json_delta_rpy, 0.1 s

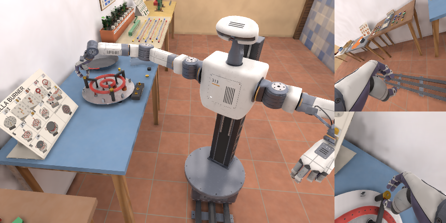R 330 -885 120, 0 0 -100, 37 -93 0, 31, tips 15 24 124, 24 70 125, 6 70 126, -10 40 66, -22 39 60. L 420 410 223, 0 -1 -100, -94 34 0, 25, tips 15 -27 124, 24 -67 126, 7 -67 126, -10 -40 66, -21 -40 60. Base. Camera 1008 308 819, -62 -47 -63, -59 80 -1

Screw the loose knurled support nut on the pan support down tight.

{"right": {"position": {"x": -0.1, "y": 0.0, "z": -0.8}, "rotation": {"roll": 0.0, "pitch": 0.0, "yaw": 2.1}}}
